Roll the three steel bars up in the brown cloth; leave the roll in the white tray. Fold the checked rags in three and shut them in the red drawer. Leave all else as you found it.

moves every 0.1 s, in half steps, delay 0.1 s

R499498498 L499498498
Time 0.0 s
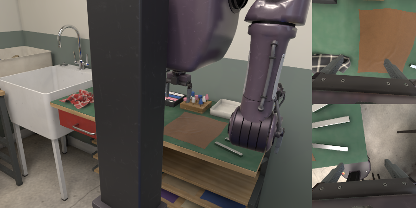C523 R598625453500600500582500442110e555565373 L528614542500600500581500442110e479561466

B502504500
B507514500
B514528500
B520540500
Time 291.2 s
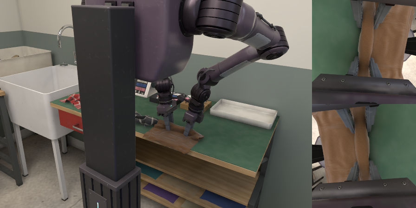C523 R539645511482598512554500584026e595531461 L520645523518598489446501416026e453529553

R501498497 L500498500
R499494498 L500494500
R499488498 L500488500
R502484499 L500484500500498500500
R502482499e501484506 L500482500
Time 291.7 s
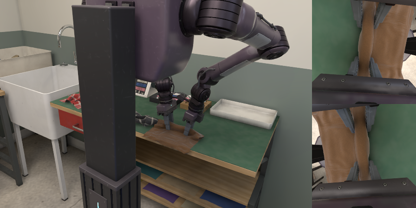C523 R540644511482598512554500584026e595530461 L520644523518598489446501416026e453529554

R499484498e499486507 L500482500
R499486498 L500486500
R499488498 L500488500
R501492497 L500490500
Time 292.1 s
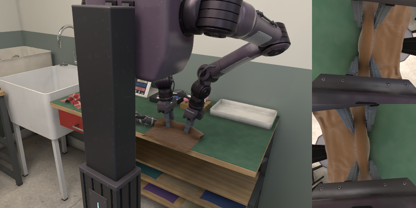C523 R540641511483598512554500584026e595528462 L520641524518598489446501416026e452527554

hold
R500496496 L499496498
hold
hold
R503490501 L502490504
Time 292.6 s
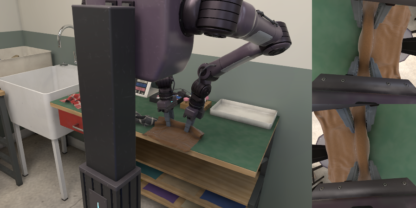C523 R540640511482598512554500584026e596527461 L520640524518598489446501416026e452527554

R506482508 L504482509
R510472515 L511472517
R515464522 L516464523
R520454528 L520454531
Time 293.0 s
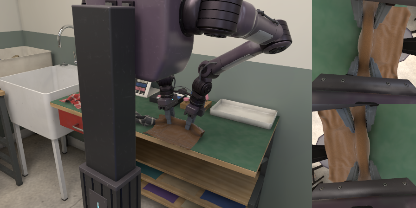C523 R542636514482598512554500584026e597524462 L522636527518598489446501416026e452524555

R524450531 L523450533
R528452533 L528450535e520470504
R533454535 L532452538
R539454539 L538454541
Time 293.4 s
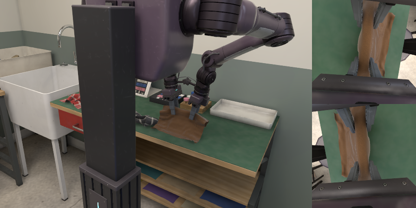C523 R546627521482598512554500584026e597519462 L527627533518598489447500415026e453519556

R542456540e496470511 L541458542501502502500
R542460540e492470515 L541458542
R543460537499502498500 L543458541502500499500
R542460535 L542462540
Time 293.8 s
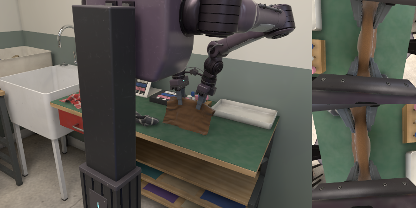C523 R555618530482598512554500584026e597513464 L536618543517598489446500416026e458514556

R541464533 L541464538
R538472528 L537468531500500500500
R533476522 L532476524
R522484514 L521484516
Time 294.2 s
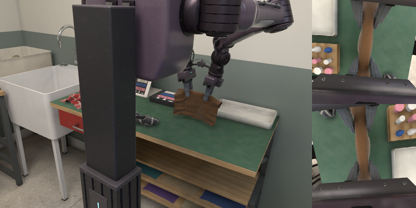C523 R565611538483598512555500583026e596509465 L545611551518598488445500416026e465511555

R512490507 L512488510
R504494500 L504494504
R501496497 L500496500
hold
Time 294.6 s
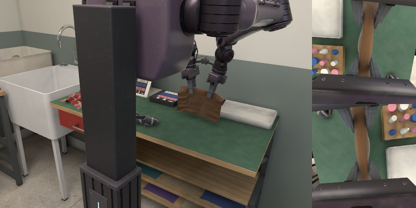C523 R568609541483598512555500583026e595508466 L549609554518598489445500416026e468510554

hold
hold
hold
hold
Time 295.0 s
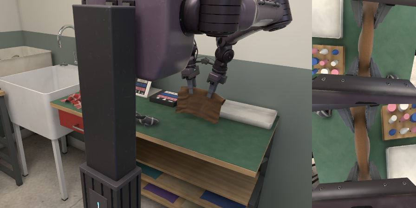C523 R568609541483598512555500583026e595508466 L549609554518598489445500416026e468510554

hold
hold
hold
hold
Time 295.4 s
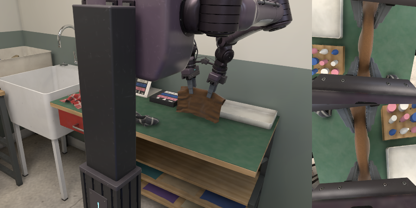C523 R568609541483598512555500583026e595508466 L549609554518598489445500416026e468510554

hold
hold
hold
hold
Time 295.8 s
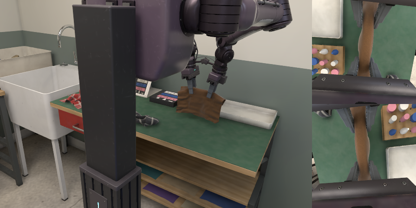C523 R568609541483598512555500583026e595508466 L549609554518598489445500416026e468510554

hold
hold
hold
hold
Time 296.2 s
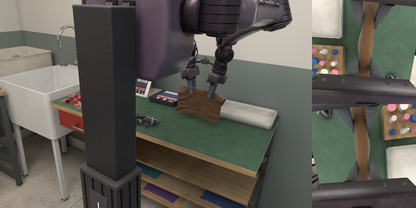C523 R568609541483598512555500583026e595508466 L549609554518598489445500416026e468510554

hold
hold
R496500493 L496498496
R495504489 L494504492
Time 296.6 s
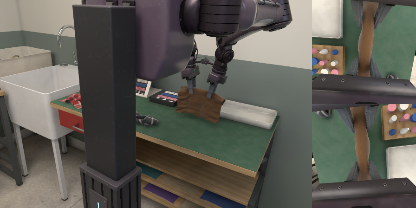C523 R568609541483598512555500583026e595508466 L549609554518598489445500416026e468510554

R492510484 L491510487
R489516478 L488516484
R485524474 L484522477
R482530469500500500500 L481528471e500512500
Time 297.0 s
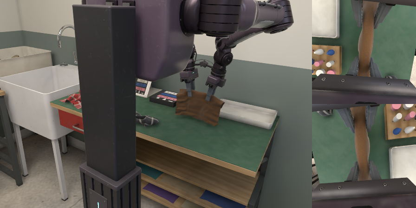C523 R566612538483598512555500583026e596510465 L547613551518598489445500416026e467512554

R479534466 L478534469
R478536464e502516495 L477536467
R478538464 L477538467
R477540462 L476538465
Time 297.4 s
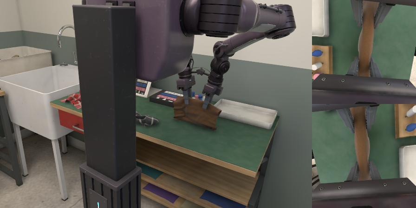C523 R562621532483598512555500583026e598514463 L543621544518598489445500416026e465515554

R477540462 L476538465
R477538462 L478538464
R479538461 L478538464
R476538461 L476536465
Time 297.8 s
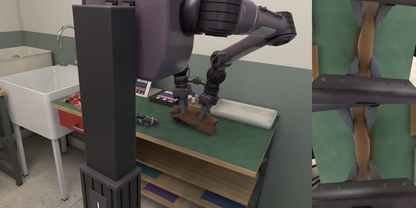C523 R557630524483598512555500583026e598519461 L538630537518598489445500416026e463521554

R476536461 L475536463
R477534462 L476534465
R478530464e496518497 L477530467e503518496
R479526466e497514499 L478524469
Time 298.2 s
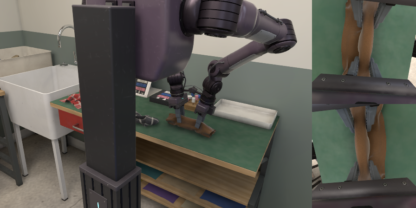C523 R552639516483598512555500583026e598525459 L533639529518598489445500416026e462526553

R483520470 L482518473
R486514476 L485514478
R488510481 L489510483
R491506487 L492506488
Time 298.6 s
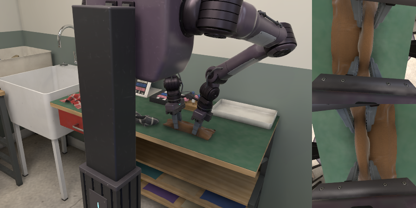C523 R549643511483598512555500583026e598528458 L530643524518598489445500416026e461529552

R493504490 L494504492
L495504494
hold
R496502493
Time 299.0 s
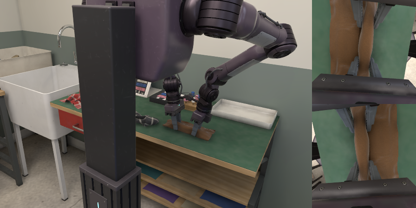C523 R548644510483598512555499583026e598529457 L529644523518598489445500416027e461530552

hold
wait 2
R497504495500500500514 L499500498500500500514
hold
hold
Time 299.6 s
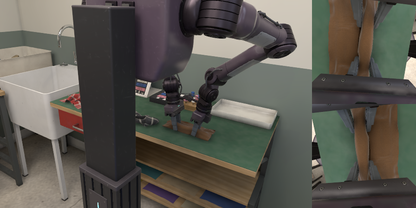C523 R548644510483598513555499583026e598529457 L529645523518598489445500416027e461531552

hold
hold
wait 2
R500498500
hold
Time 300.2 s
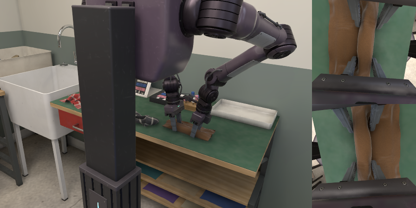C523 R548645509483598512555499583040e598529457 L529645523518598489445500416041e461531552

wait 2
R499492498 L499494498
R499486498 L499486498
R501478497 L500478500
R499470498 L500470500
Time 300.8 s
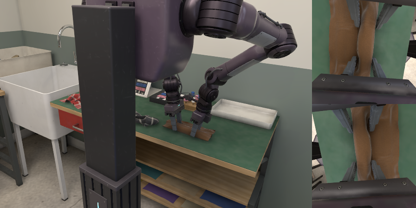C523 R548643510483598512555499583040e599528457 L529643523518598489445500416041e461530552

R504466503499500498500 L501466502503500501500
R509468505496500497497 L501468511504500503496
R520476513495500494500 L505476524504500507500
R529486522493500490493e485482528 L507484537505500511493e530482498
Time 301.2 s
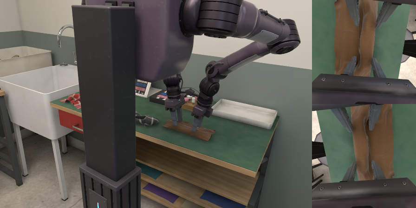C523 R549637510484598511555500583040e600524457 L529637524517598490445501416041e460526553

R538494528492500488500e477484536 L510494547509500513500e542484495
R544500530490500485490 L513500554510500515490
R542504531490500485500 L512504552509500513500
R535508525492500488489 L510506544510500511500
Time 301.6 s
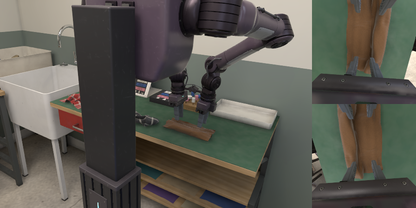C523 R559635517494600504555500583040e594521465 L532635536506600496445500416031e469523552

R527512518496500491500 L506512530506500508500
R519514511497500495500 L503514521504500504500
R509514505 L501514511
R503510501 L502510504
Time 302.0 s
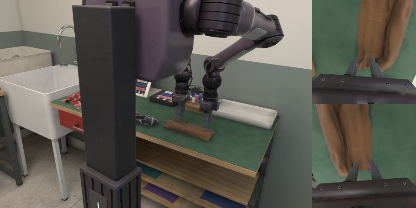C523 R564638521500600500555500583029e591523468 L533638542501600500445500416031e473524550

hold
R499500498 L497500499
hold
hold
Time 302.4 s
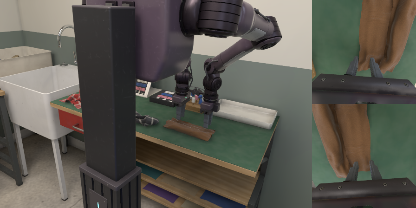C523 R565639522500600500555500583029e591524469 L534639543501600501445501416031e474525550

R507502496500500500497 L492504502501500502497
R515508495 L486508507
R515514495 L486512507500500500500
R510516493 L489516505
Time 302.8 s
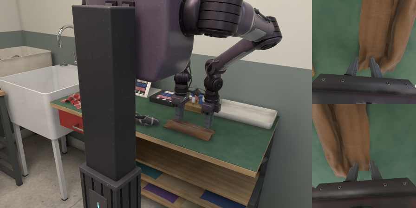C523 R566640521500600500555500583029e591524468 L532641544500600501445501416031e473525550

R504518494 L492518502
R501518497 L497518499
R499514498 L499514498
R499512498 L499512498
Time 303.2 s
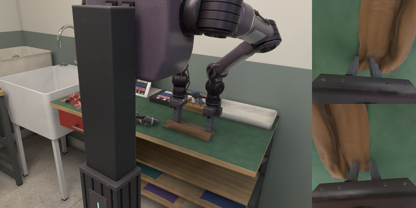C523 R568645521500600500555500583026e590527468 L531645545500600501445501416028e473528549

hold
L499504498500500500497
L499504498500500500490
L499504498500500500490
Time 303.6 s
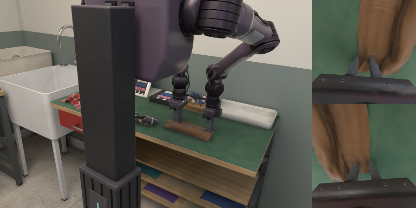C523 R568646521500600500555500583026e590528468 L531646545500600501445501416028e473529549

hold
L498504501500500500509
hold
hold
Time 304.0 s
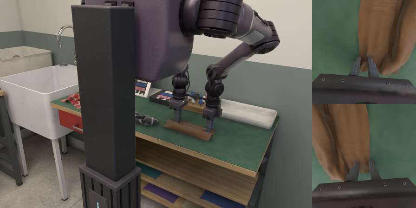C523 R568646521500600500555500583026e590528468 L531646545500600500445500416018e473529549

hold
hold
R499504498500500500497 L497504499500500500496
hold
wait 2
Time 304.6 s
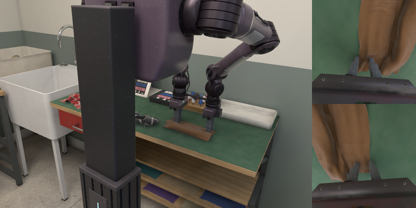C523 R568646521500600500555500583026e589528468 L531646545500600500445500416027e473529549

R499504498500500500500
hold
R498504496500500500495 L496504497500500500495
R497504495
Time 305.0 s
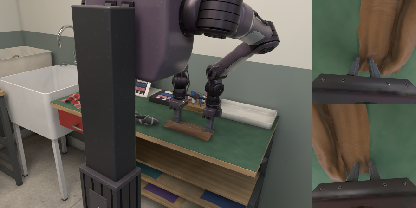C523 R568646521500600500555500583020e589528468 L531646545500600500445500416020e473529549

R496504493500500500495 L496504496500500500496
R496504493 L495504494
R496504493500500500496 L494504492500500500495
R496504491 L494504492
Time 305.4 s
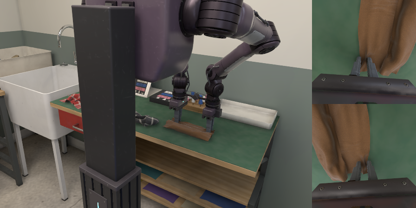C523 R567646520500600500555499583012e590528468 L531646544500600500445501416013e473529549

R496504491500500500497 L495504494500500500497
R496504491 L494504492
R496504491500500500497 L494504492501500502497
R495504489 L494504492
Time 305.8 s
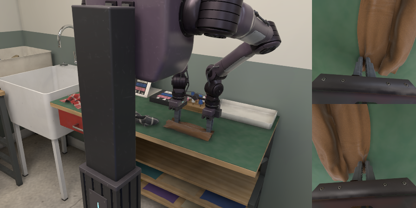C523 R567646520501600501555499583004e590527468 L530646543500600501445501416003e472529549

R495504489498500501500 L495504494500500500500
R495504489 L494504492
R494504487 L493504490
R494504487 L490504489e510500497
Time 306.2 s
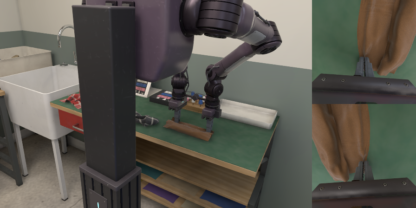C523 R567646519501600501555499583003e591527467 L530646543501600501445501416002e472529550

R494504487
hold
L494504492
hold
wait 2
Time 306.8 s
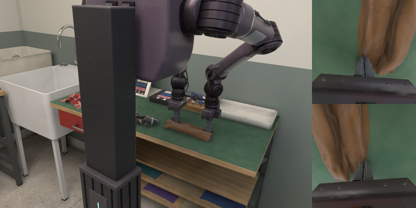C523 R566646519501600501555499583002e591527467 L529646543501600501446502416002e472528550

R496498491 L494500492
R494492492500500500500e499492503 L494494492
R496482493504500498500 L495484494504500498500
R496474491506500495500 L497474495508500494500
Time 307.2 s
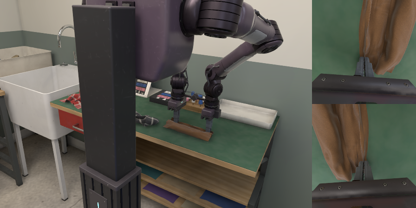C523 R566645518501600501555499583002e591527467 L529645542501600501445501416002e472527550

R494470487512500492500 L495468489512500492500
R491468487517500489500 L491468487517500489500
R489472483521500488500 L489472483521500488500
R487476482522500485500 L488474481522500487500
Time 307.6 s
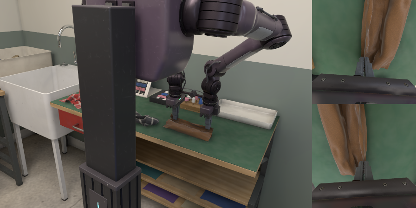C523 R564638515507599511555486583002e596522463 L527639540508599512446514417002e467524552

R486478480523500484500 L486478480522500485500
R485482478523500484500 L485484478522500485500
R486488476522500485500 L485488478523500484500
R484492477522500485500e507524483 L487492478523500484500
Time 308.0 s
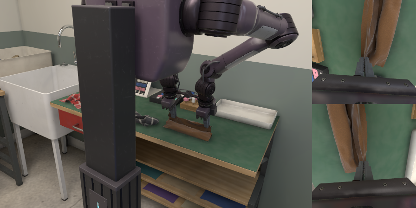C523 R561634511519594528552466578002e599521460 L525634536519594528449534421002e463523553

R485496478523500484500 L486496476524500486500e515512495
R485498478523500484500 L486496476524500486500e516518492
R483500479524500486500 L487500478523500484500e515522490
R483504479524500486500 L487504478522500485500e521524488
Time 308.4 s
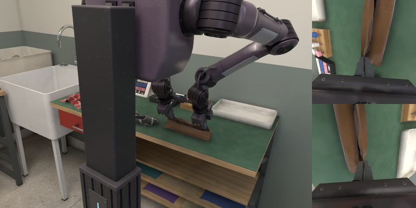C523 R558633506529585544547447571002e599526458 L522633531529585545454553429002e465526552

R484506481523500484500 L488506479522500485500
R484510481522500485500 L488510479524500486500
R484516481520500486500 L489516478522500487500
R485518483518500487500 L491518478518500487500
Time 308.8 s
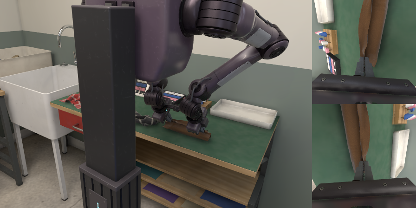C523 R555635502538572558540431560002e594530463 L519635526538572558461569440002e470533549

R485518487517500489500 L495518480517500489500
R486518489513500491500 L496518482513500491500
R488514493 L497514486
R491510495504500498500 L497510490504500498500
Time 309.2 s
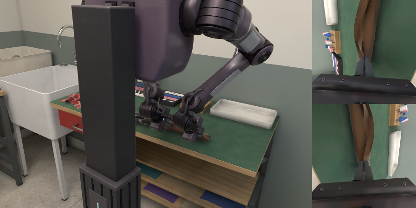C523 R552640500543562565534422552002e585537468 L518640522543562566466578448002e476540543

R496504497
L498502496
hold
hold
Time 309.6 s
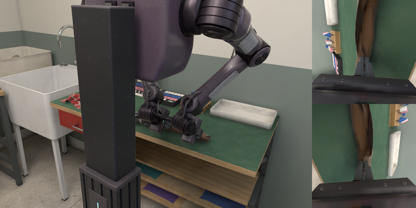C523 R551641500543561566534421551002e583538469 L518641522543561567467579449002e477542541

hold
R499498498500500500511 L499500498500500500511
hold
hold
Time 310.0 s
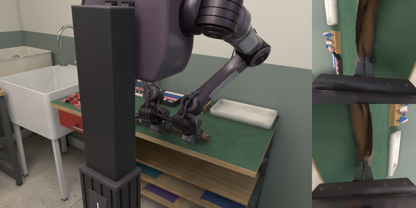C523 R551640499543561566534421551006e583538469 L518641522543561567467580449002e477542541

hold
hold
hold
R499500498 L499498498
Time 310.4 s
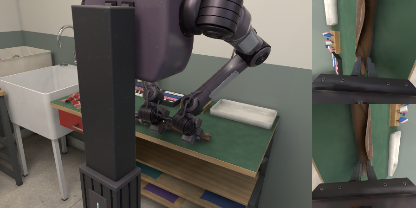C523 R551640499543561566534421551013e583538469 L518641522543561567467579449013e477542541

R498502496 L498500496
R496502496 L497502495
R492500488 L492500488
R486498480 L487498482
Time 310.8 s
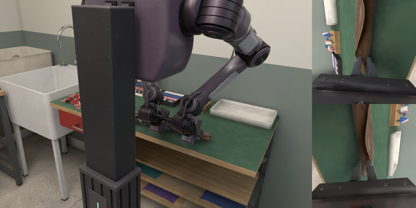C523 R551641499543561566534421551013e583539469 L518641521543561567467579449013e477543541

R482494473 L483492475
R481486471 L480486469
R486488480 L487490478
R494496492
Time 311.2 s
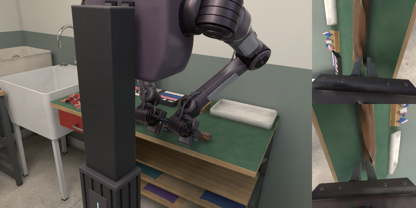C523 R547639493543561566534421551013e583541467 L514639515543561566467579449013e475545541

hold
hold
hold
hold
